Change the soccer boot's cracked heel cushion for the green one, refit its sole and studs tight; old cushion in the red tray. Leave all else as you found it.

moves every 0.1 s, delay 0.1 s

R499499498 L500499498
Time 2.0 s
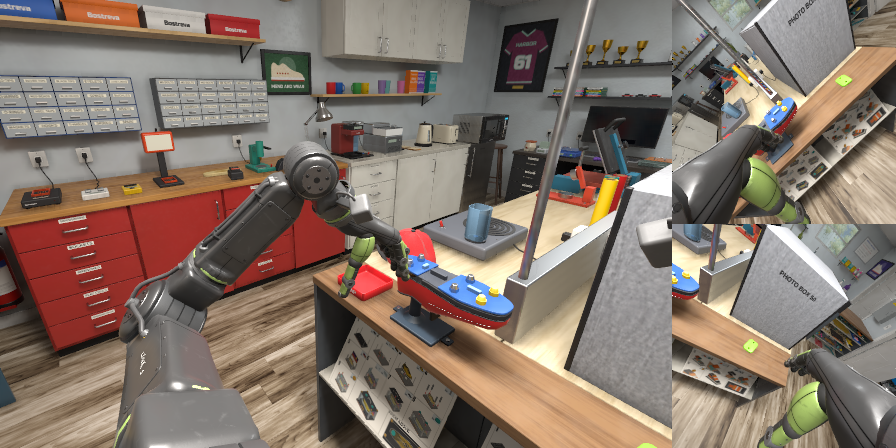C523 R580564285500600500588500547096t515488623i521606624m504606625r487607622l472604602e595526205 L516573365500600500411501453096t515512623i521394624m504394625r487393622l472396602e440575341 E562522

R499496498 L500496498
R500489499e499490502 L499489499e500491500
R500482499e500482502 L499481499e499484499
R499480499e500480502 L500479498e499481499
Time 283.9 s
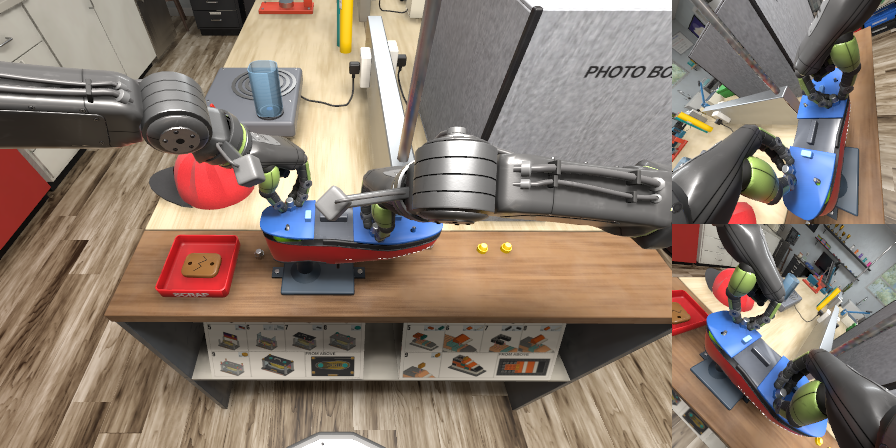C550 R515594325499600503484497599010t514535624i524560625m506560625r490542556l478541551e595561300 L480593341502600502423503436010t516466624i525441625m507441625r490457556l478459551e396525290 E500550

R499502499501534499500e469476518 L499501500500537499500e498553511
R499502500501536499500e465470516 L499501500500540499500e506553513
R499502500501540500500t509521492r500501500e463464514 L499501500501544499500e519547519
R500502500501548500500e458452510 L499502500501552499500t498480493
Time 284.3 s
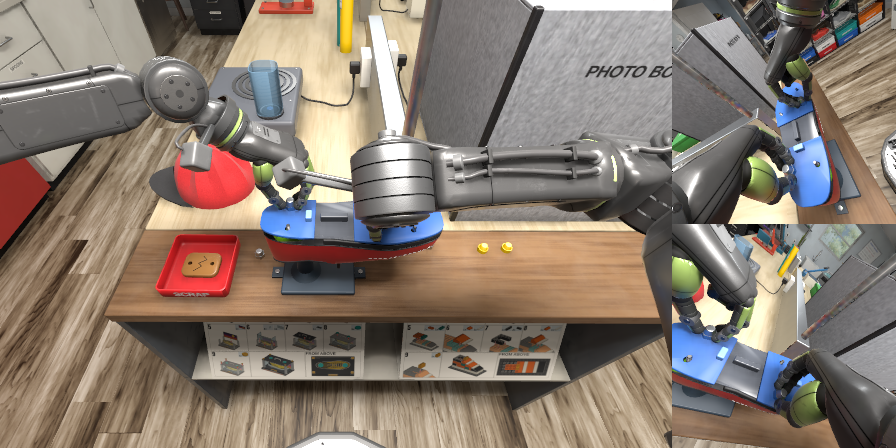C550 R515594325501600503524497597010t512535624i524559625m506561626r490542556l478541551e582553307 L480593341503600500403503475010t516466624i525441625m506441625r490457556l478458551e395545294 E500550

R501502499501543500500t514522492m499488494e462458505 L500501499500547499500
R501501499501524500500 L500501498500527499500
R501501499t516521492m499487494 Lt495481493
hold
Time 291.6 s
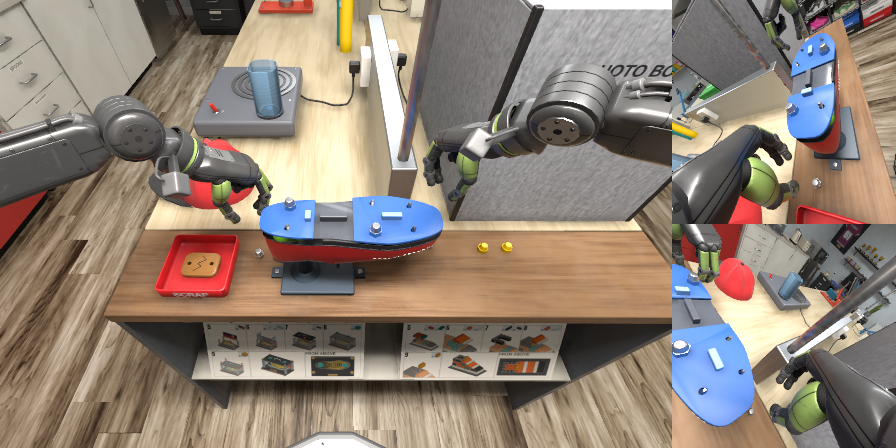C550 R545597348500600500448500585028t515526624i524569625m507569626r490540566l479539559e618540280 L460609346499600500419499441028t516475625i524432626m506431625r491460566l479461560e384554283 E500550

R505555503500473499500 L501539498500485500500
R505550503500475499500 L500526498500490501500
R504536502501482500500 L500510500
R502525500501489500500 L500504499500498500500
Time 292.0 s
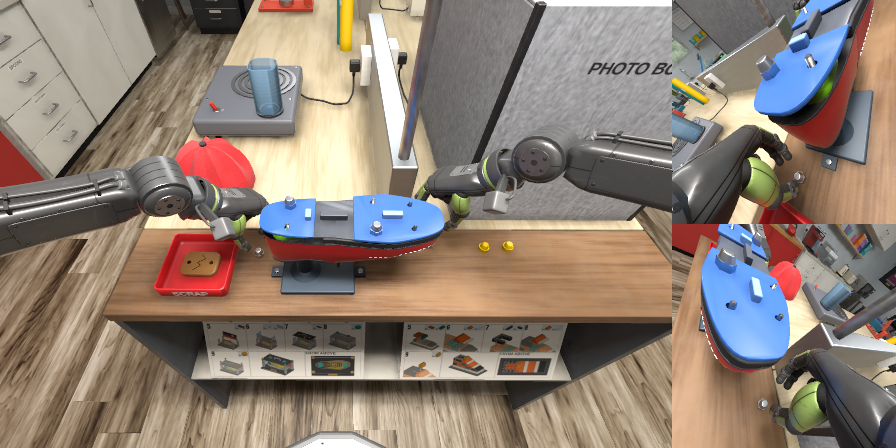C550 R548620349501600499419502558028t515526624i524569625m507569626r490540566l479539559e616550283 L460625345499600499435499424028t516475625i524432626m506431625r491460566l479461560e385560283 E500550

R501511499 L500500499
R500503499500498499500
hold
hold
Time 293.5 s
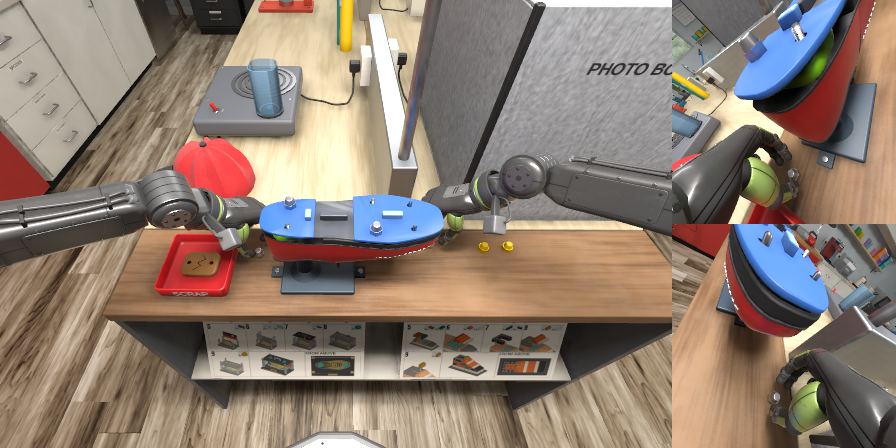C550 R548632350501600499413502550028t515526624i524569625m507569626r490540566l479539559e613557285 L460631345499600499437498423028t516475625i524432626m506431625r491460566l479461560e386563283 E500550

R500507498 L500507498
L500502499
Lm501500500
R501501499500500500500m499500500
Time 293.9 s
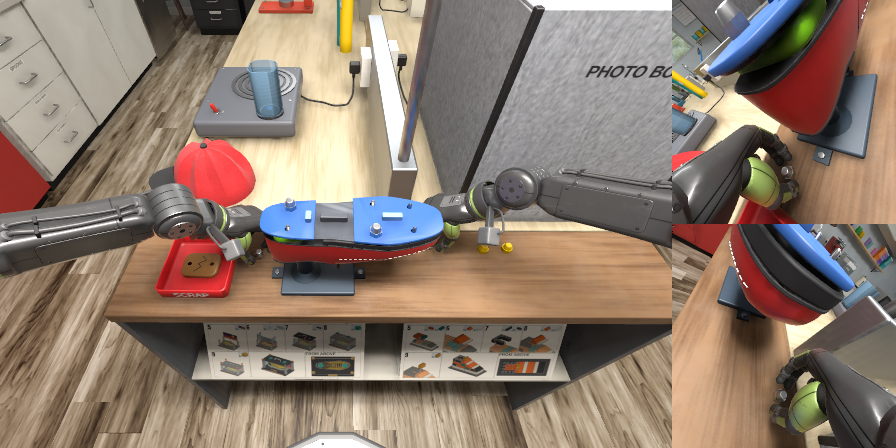C550 R548637350501600499413502550028t515526624i524569625m507568625r490540566l479539559e613559286 L460636346499600499437499423028t516475625i524432625m506431625r491460566l479461560e386566283 E500550

Lt499500499
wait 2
Li500499500
Rt500504500i499496500m500496500 Lt500496500i500505500m500505500
R501500499
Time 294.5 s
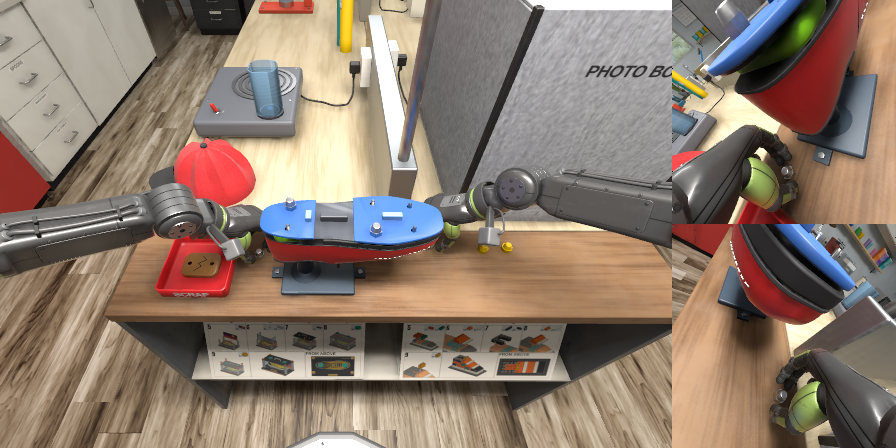C550 R548637350501600499413501550028t515526624i524569625m506568625r490540566l479539559e613560286 L460636346500600499437499423028t515475624i524432625m507432625r491460566l479461560e386566283 E500550

R501500500500499500500m500496500 L499500498i500505500
Rt500503500i500496500m501496500 L499500498499499501500t500497500i500506499m500505500
Rt500503500m501496500 Lt500497500i500506499m500505500
R500500498500499499500i500496500m500495500 L499500499500499500500t500497500i500505500m500505500
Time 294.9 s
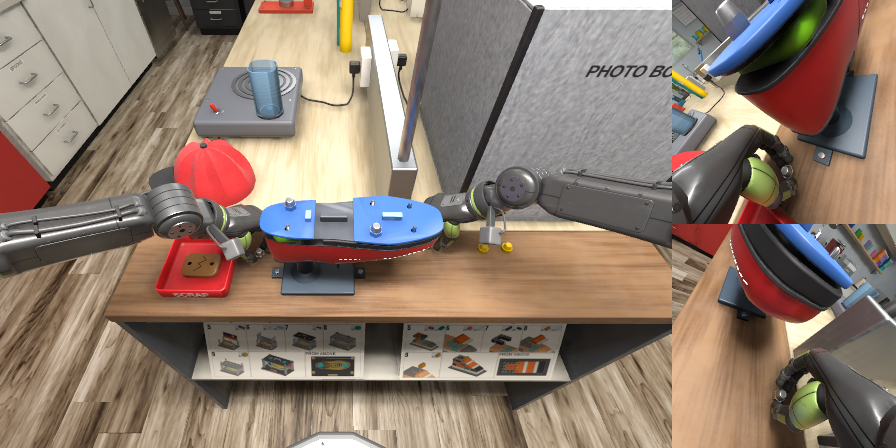C550 R548637350501600499413501549020t515530624i523565625m506563625r490540566l479539559e613560286 L460636346499600499437499422018t515471624i524437625m507437625r491460566l479461560e386566283 E500550

Rt500504500i500496500m500495500 Lt500501500i500504500m499500500
Rt500499500i500496500m500501500 L499500498500499500500t500498500i499500500m500501500
R500500498499499500500i500496500m500501500 Lt500496499m500501499r499500498l500500498
Ri500496500 L500500499500499500500t500495499i500500499m500502499r499500497
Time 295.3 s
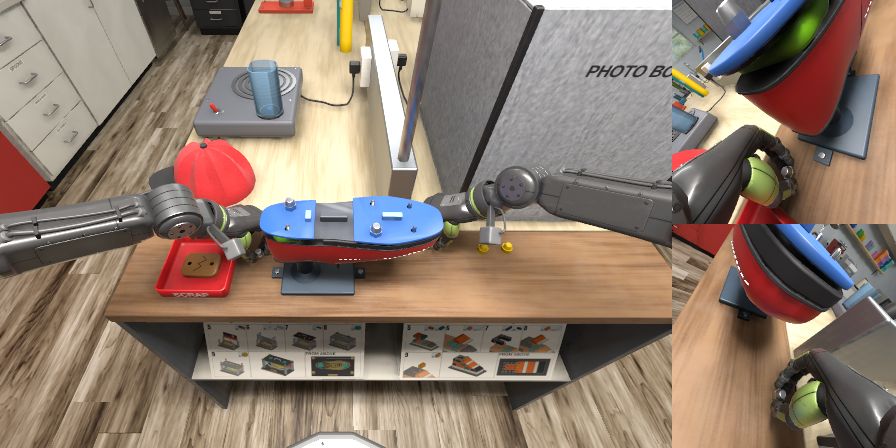C550 R548637350501600500412501548015t515531625i524561625m507560626r490540566l479539559e613560286 L460636346499600499438499422015t515471624i524441625m506440625r491460566l479461560e386566283 E500550

R500500499500499500500t500505499i500500499m500497499r500500499 Ll500500497
Rt500507499i500501500r500500498l500500498 L500500499500499500500i500501500m500502500r500499498
R500500499500499500500r500500497 Ll500499498
Rt500504499l500500498 L500499499500499500500
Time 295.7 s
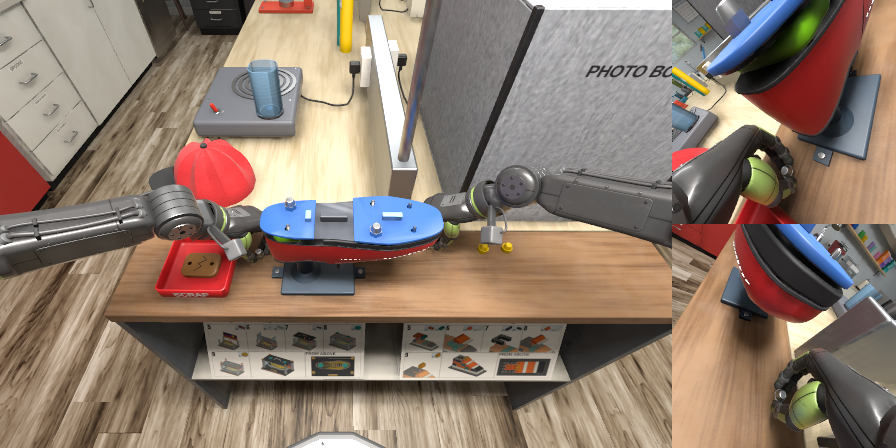C550 R548637350501600499412501547015t515530624i524559625m507560625r490540566l479539559e613560286 L460636345499600499439499421014t515469624i524440625m506440625r490460563l479461557e386566283 E500550

R500500499500499500500i500499499r500501498l500501498
hold
R500499499 L500499499
R500497499 L500497499
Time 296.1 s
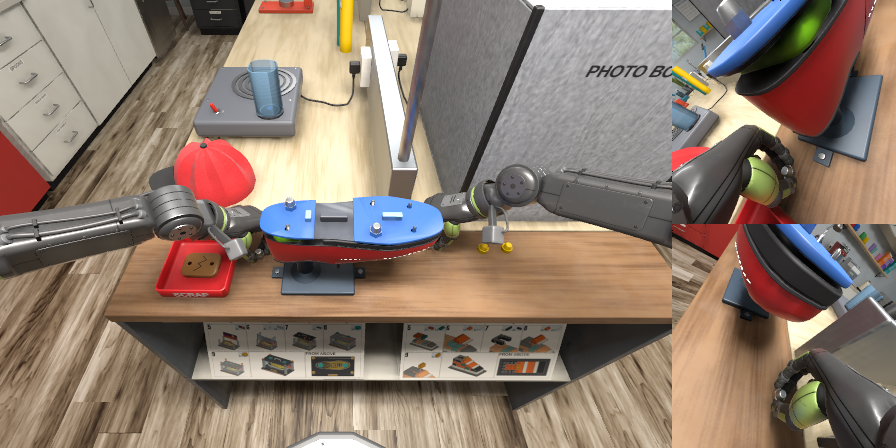C550 R548637350501600499411501546014t515531624i524560625m507560625r490541562l478540556e613560286 L460636345500600499440499420014t515469624i524440625m506440625r490459562l478460556e386566283 E500550

R500496499 L500496499
R499493499 L500493499
R499490499 L500491499
R500488499 L500488499
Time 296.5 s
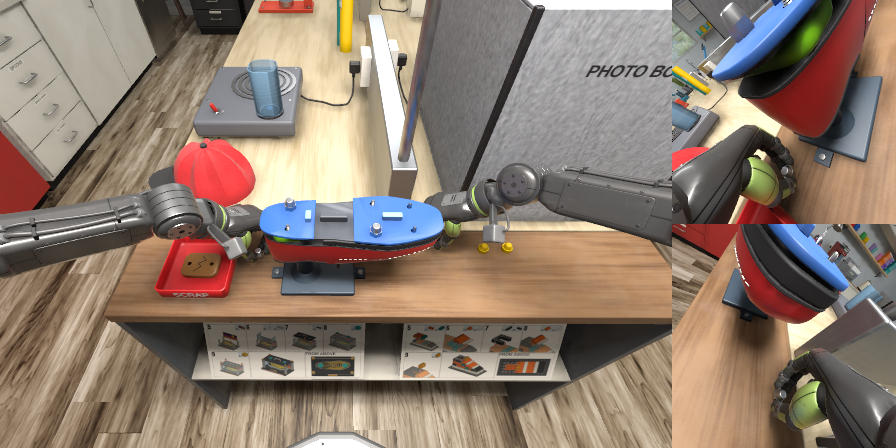C550 R548636350501600499411502546014t515531624i524560625m507560625r490541562l478540556e613560285 L460635345499600499440499420014t515469624i524440625m506440626r490459562l478460556e386566283 E500550

R500487499 L500487499
R500486499 L500487500
R500487499 L500488500
R500492499 L500492499
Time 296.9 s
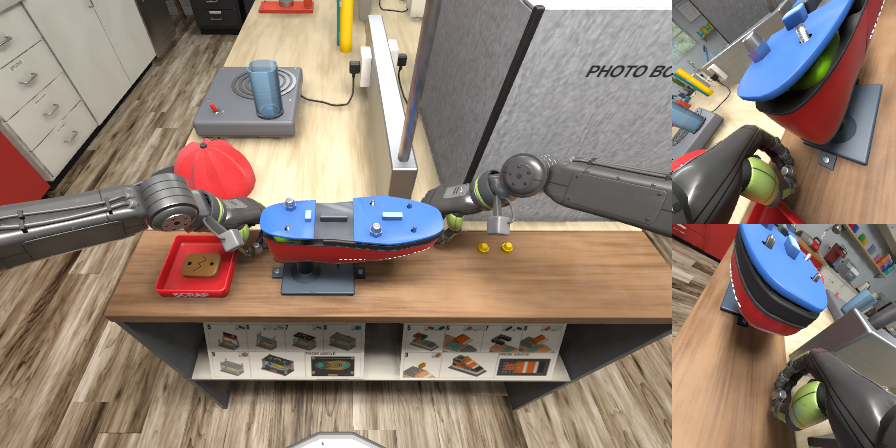C550 R548631350501600499411501546014t515531624i524560625m507560625r490541562l478540556e614558285 L460630345499600499440499420014t515469624i524440625m506440626r490459562l478460556e385564282 E500550

Rt501504499i499499500r500500499 L500496499
hold
hold
hold
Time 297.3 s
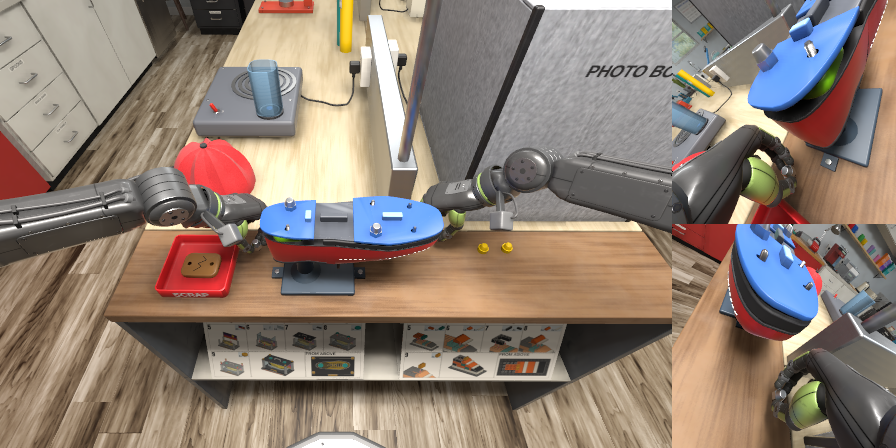C550 R548629350501600499411501546014t516531624i524560625m507560625r490541562l478540556e614557285 L460628345500600499440499420014t515469624i524440625m506440626r490459562l478460556e385563282 E500550

R497486498500499500500 L501486498500493501500
R494470498500498500500e500486501 L502471498500486501500e499489502
R490453497500497500500e500478501 L503454497500477500500e503484506
R487443495500497500500e499476501 L504443496500468500500e507478511
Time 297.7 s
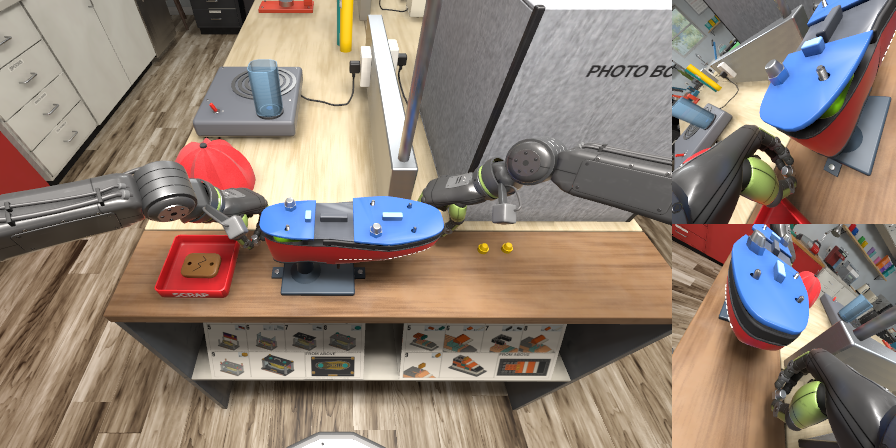C550 R547623350501600499411501545014t516531624i523560625m507560625r490541561l478540556e614554284 L460622345499600499448499415014t515469624i524440625m506440626r490459562l478460556e385561282 E500550

R485436495500496500500e498475501 L505435496500463501500
R483436494500494500500e494477505 L506435495499461501500
R475442493500488500500e487480512 L513441491499458501500
R466453491500481500500e479483519 L521452485500455501500
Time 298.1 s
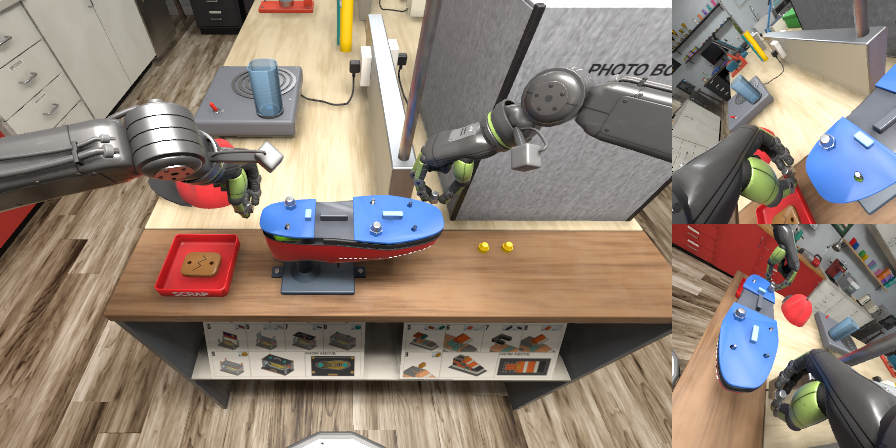C550 R541597348501600500408501539014t516531624i523560625m507560625r490541561l478540556e614543285 L462596344501600498498498400014t515469624i524440625m506440626r490459562l478460556e390550289 E500550

R455473488499471500500e468492528 L531472476499454501500
R448489486499464500500e459501533 L537489469499456501500e568476533
R456499488500469500500e462505528 L532499473499465502500e558474522
R470502491500479500500 L522501480500475502500e541477511
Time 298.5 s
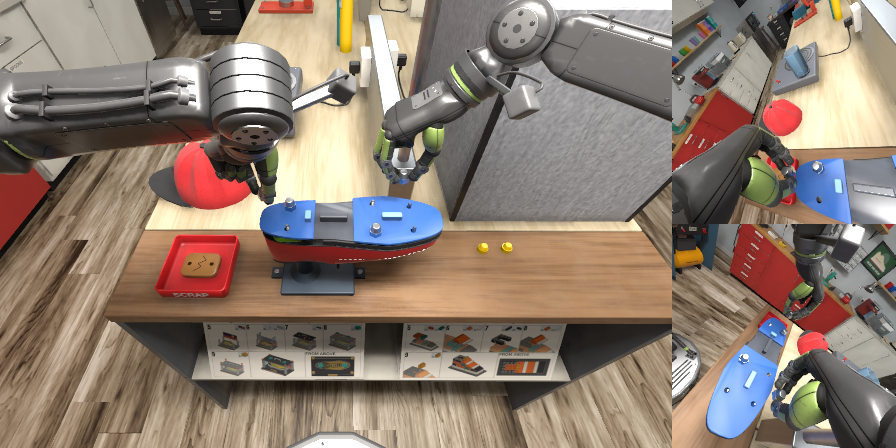C550 R526584344502600500400502506014t516531624i523560625m507560625r490541561l478540556e601539296 L472583336502600499553498415014t515469624i524440625m507440626r490459562l478460556e413539304 E500550

R484501494500489500500 L512501488500487501500e523484504
R493500496 L504500494499495500500e509489500
Le502492498
R499499499500500500500
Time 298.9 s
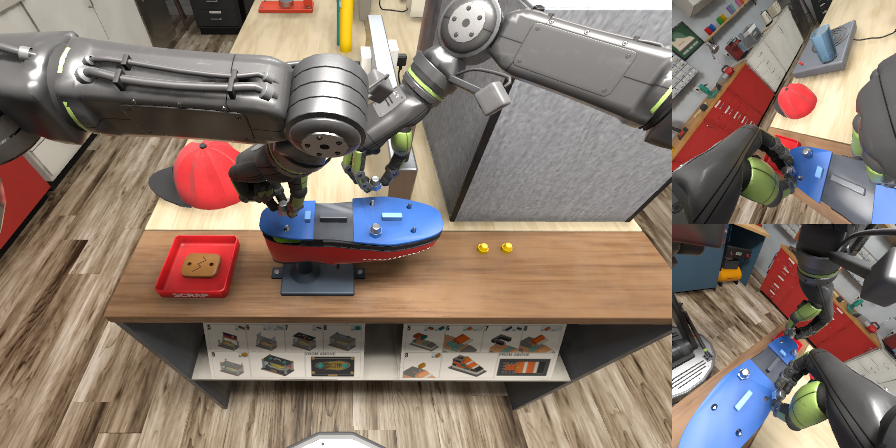C550 R514585341502600500402502479014t516531624i523560625m507560625r490541561l478540556e593540301 L481584329501600499577499436014t515469624i524440625m507440626r490459562l478460556e425531306 E500550

R500499500 Lt499498500m500503499r500500499e501496499
L500499499
hold
hold
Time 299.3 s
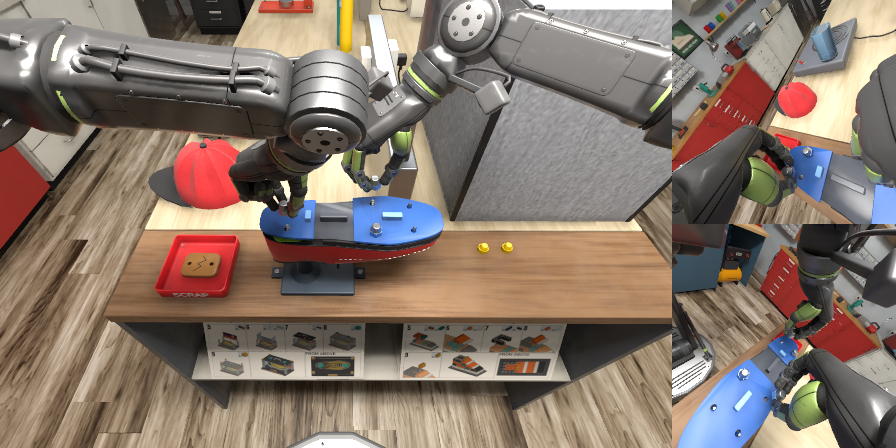C550 R514585341502600500402501478014t516531624i523560625m507560625r490541561l478540556e593541301 L481583329501600499577498436014t515470625i524441625m507440625r490459562l478460556e425529306 E500550

hold
hold
R500507498 L500507499t500496499m500502499e502498500
R500514498 L500515499e503494499
R500516498t499503500 L500516498e503494499
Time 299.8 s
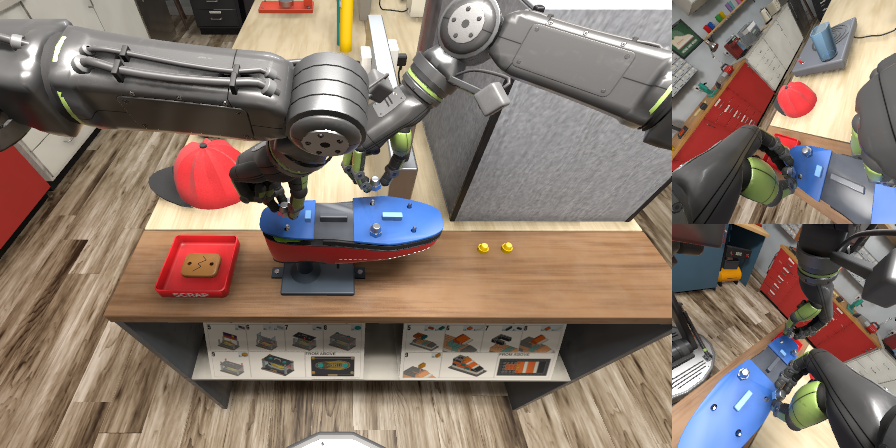C550 R514586341502600500402502478014t516531624i523560625m507560625r490541561l478540556e593541301 L481585329501600499577498436014t515470625i524441625m507441625r490459561l478460556e425529306 E500550

R500513498 L499512498e502498500
R499508499 L499508499e502498500
R499505499 L499506499e503496499
R499504499 L499504499e503495499
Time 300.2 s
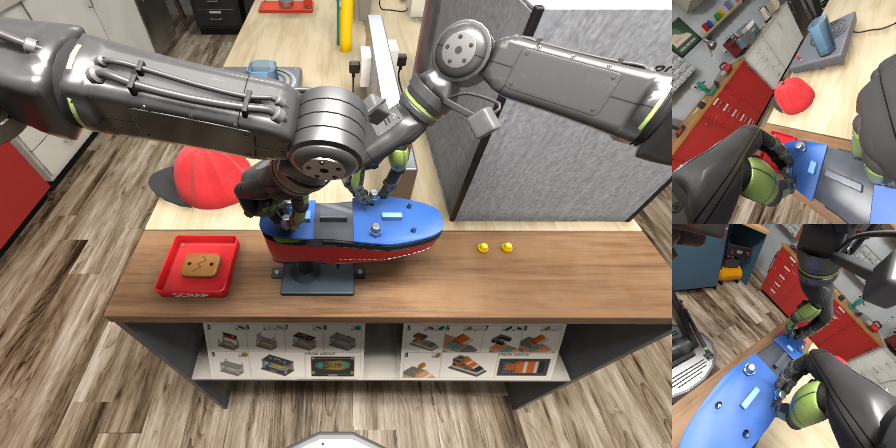C550 R514592341502600500402501478015t515531625i523560625m507560625r490541561l478540556e594544301 L481591329501600499577498436014t515470625i524441625m507440625r490459561l478460556e426527305 E500550

R500503499 L500502499e503494499
R500501499 Le503492498
L499500498
hold
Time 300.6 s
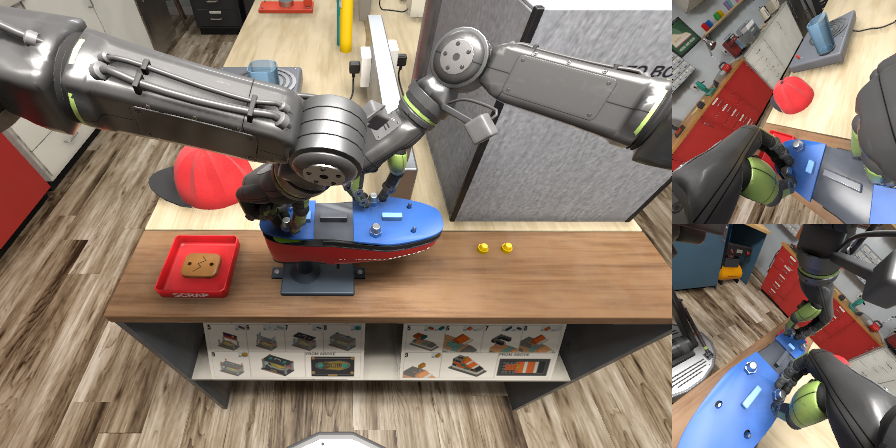C550 R514594341502600500402501479014t515531625i523560625m507560625r490541561l478540556e594545301 L481592329501600499577498436014t515469624i524440625m507440625r490459561l478460556e428524305 E500550

hold
hold
R500500499501520500500t501504499 L499500498500520500500e487496495
R501500498501540500500 L499500497500541499500
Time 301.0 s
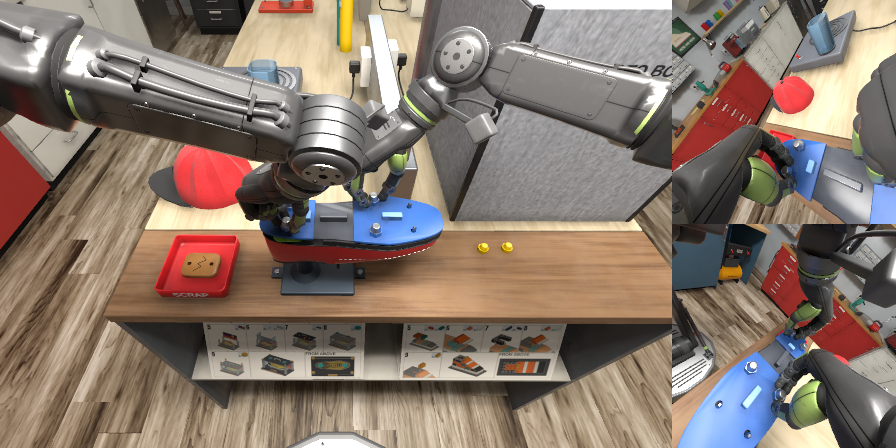C550 R514594341502600500402502482014t515531625i523560625m507560625r490541561l478540556e594545301 L481592329501600499575498434014t515469624i524440625m507440625r490459561l478460556e428523304 E500550

R501498497500543501500e520475483 L499499497500545499500
R500499498500539501500t501502499i500499500m499497499 L499500498500540499500
R500499499500537500500i500498500 L500500499500538499500e466505486
R500499498500536500500 L500500499500537499500
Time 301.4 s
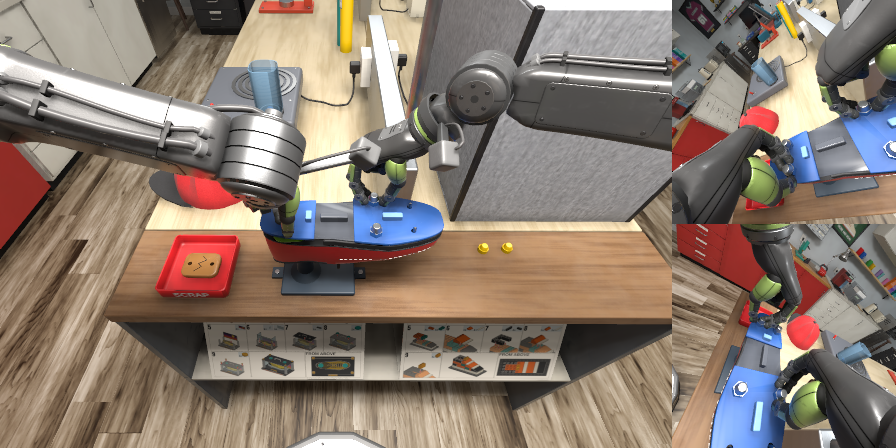C550 R515594340501600499409501542014t515532624i524561625m506561625r490541561l478540556e602536295 L481593329500600498521498402014t515469624i524439626m507441625r490459561l478460556e414523300 E500550

R500499498500536500500m500497499e494486500 L500499499500536499500
R499499498500537500500e495503505 L500499498500537499500i499504499m500501500
R500499498500539500500e491513510 L500500498500539499500e474508483
R500499498500540500500 L500500498500541499500t501499500i500504499e478503483
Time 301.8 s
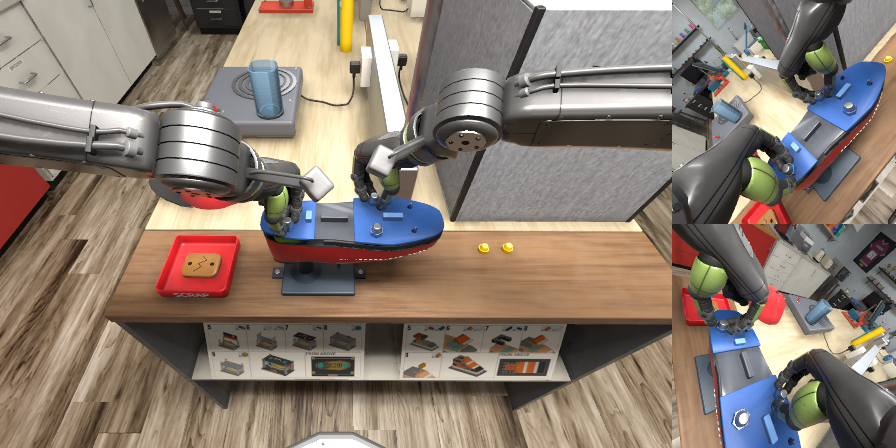C550 R515594340501600499444502583014t515532624i524560625m506560625r490541561l478540556e600530294 L480593329499600498466498406013t515468624i524438626m507441625r490459561l478460556e400527292 E500550

R500499498500539500500 L500499498500539499500
R500499498500537500500 L500500498500537499500
R499499498500536500500 L501500498500536499500
R500499498500536500500e468495514 L501500498500536500500e496523504
